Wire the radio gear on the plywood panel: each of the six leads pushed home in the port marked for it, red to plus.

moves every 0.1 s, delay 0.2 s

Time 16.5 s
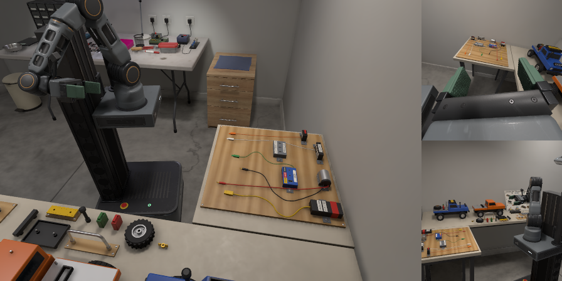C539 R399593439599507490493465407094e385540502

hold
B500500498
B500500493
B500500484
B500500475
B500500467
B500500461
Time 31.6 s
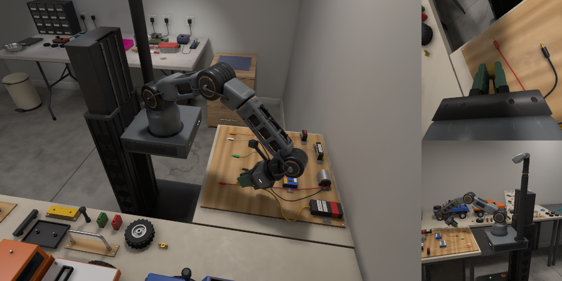C539 R527654393435572525554522581015e503578427

R520490506487510492500
R521490506486510491500
R521491506486511491500
R521492506487511491500
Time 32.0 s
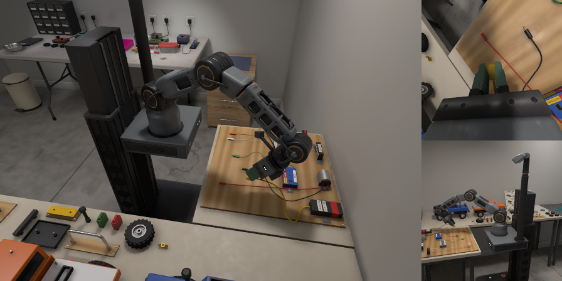C539 R534650395446582519567528569015e502572431

R522494506487511492500
R522494506487511492500
R522495506487510491500
R522496506487510491500
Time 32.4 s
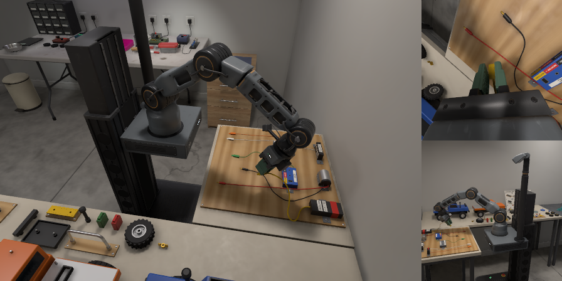C539 R545647398460591509582531549015e501568436

R521497505487510491500
R521498505487511491500
R521499505486511491500
R520501505486510492500
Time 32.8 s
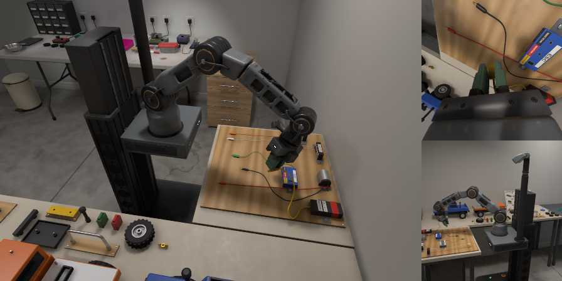C539 R552646399471596497590528532015e501564440

R520502504487510492500
R518503504487511491500
R517504504487511491500
R516506503486510491500
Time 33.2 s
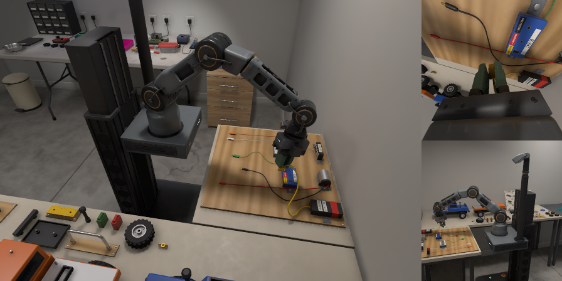C539 R562647401482596480597520510015e502563445

R515508503486510492500
R513509502487511492500
R512509502487510492500
R510512501489509492500
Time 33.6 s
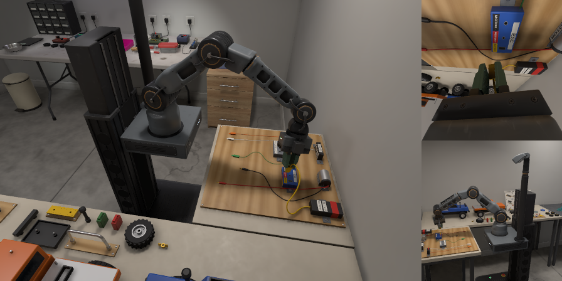C539 R567650402488593466599511494015e504564448

R508514501491507494500
R505514500494505496500
R503511501
R501507501
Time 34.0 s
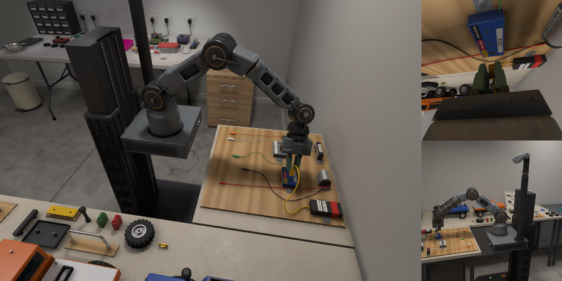C539 R571655403492588454598500482015e508567450

hold
hold
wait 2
R500504499499500500500
R499508498
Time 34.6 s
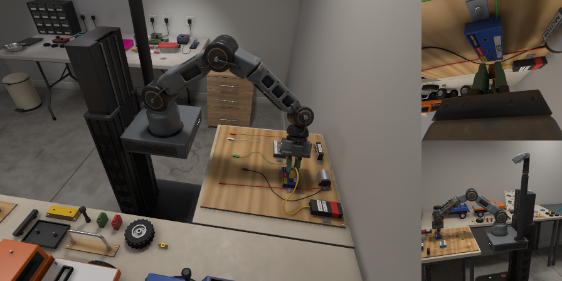C539 R571657403492588454598500482015e508567450

R499509499499501499500
R500507500
R500505500
R500505500
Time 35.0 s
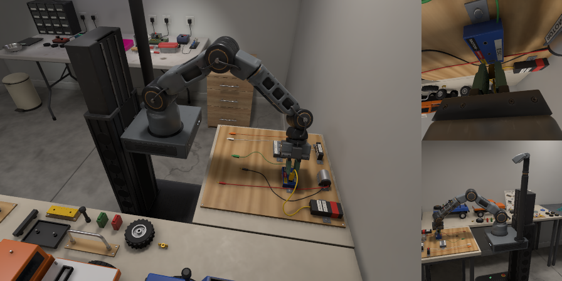C539 R571659402492588453598499481015e509569450

R500506500
R500507500
R500509500
R500512500
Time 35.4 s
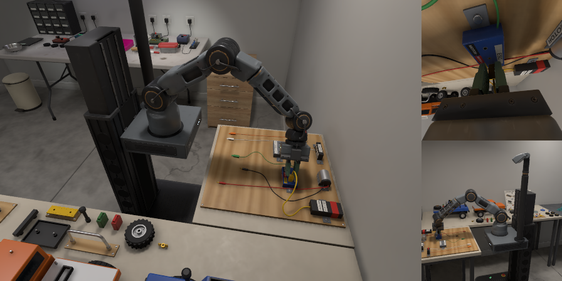C539 R571661402492588453598499481015e510570450

R499514500
R499515500
R499512500
hold
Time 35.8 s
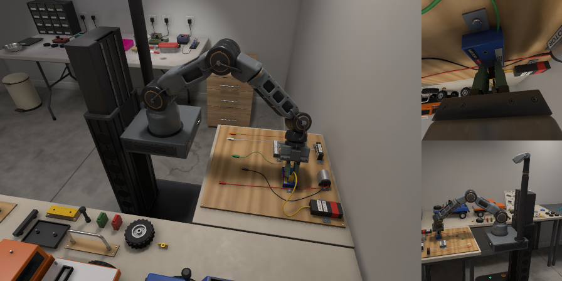C539 R571663402492587452598498481015e511571450

hold
R499508500
R499504500
R499501500
R499498500
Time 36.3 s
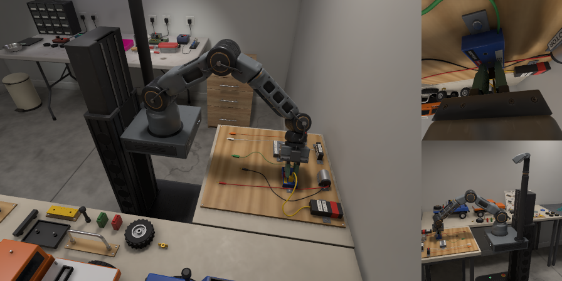C539 R571663402492587452598498481015e510571450

hold
R499498500500500501500
hold
hold
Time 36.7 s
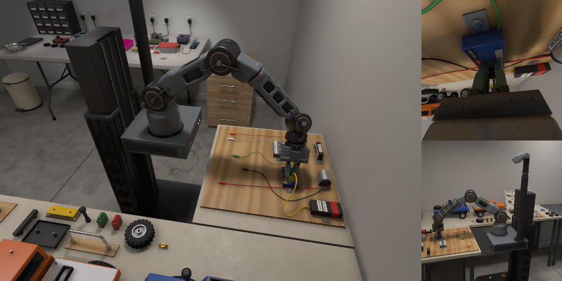C539 R571663402492588453598499482015e510570449

R499499500500500500510
R499499500500500500509
hold
hold
hold
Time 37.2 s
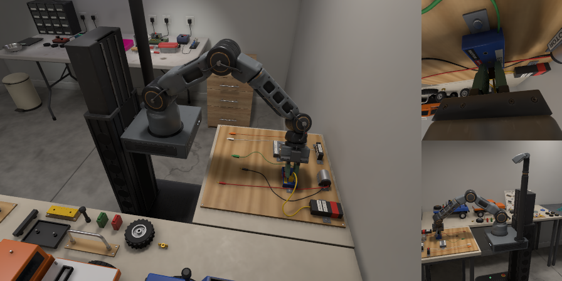C539 R571663402492588453598499482022e510570449

hold
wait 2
R500494502
R498487503
R493481505504496503500
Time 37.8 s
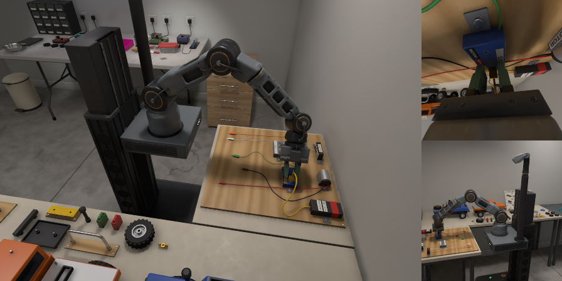C539 R571663402492588453598499482024e510570450

R488480505508493506500
R485481504512491508500
R484485503513490509500
R483487503514489509500
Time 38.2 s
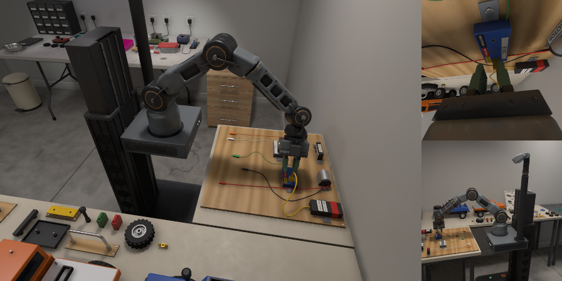C539 R567655404490591459599505488024e505564450

R481489502514489509508
R479490502513489509500
R478491501513489509500
R477491501514488509500
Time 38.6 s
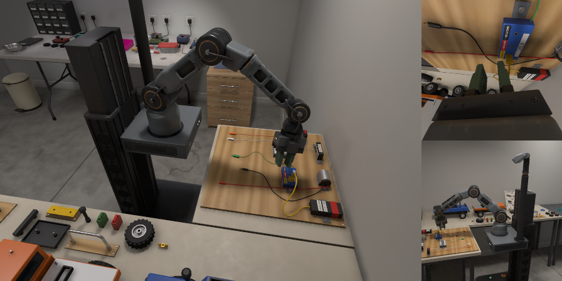C539 R560650406484596476598518507024e501560448

R476493500514489510500
R475494500513489510500
R475495499513489509500
R474496499514489509500
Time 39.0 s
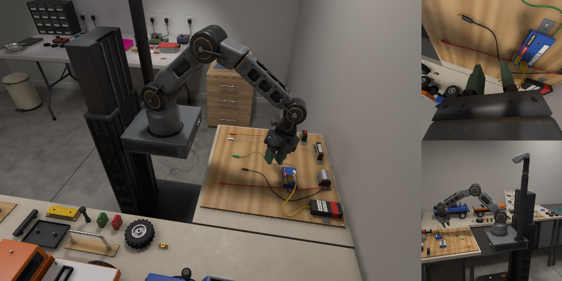C539 R550646406474596491592528527032e497558445

R474497499514489510500
R474498499513489510500
R475499498513489509500
R475500497513489509500
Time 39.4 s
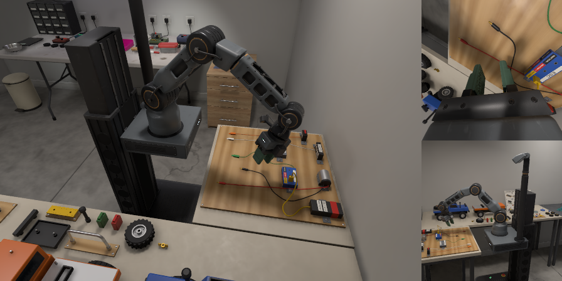C539 R539645406461592505582532547032e496558442

R475501497513489509500
R475502498513489510500
R476503498514489510500
R478504497514489509500
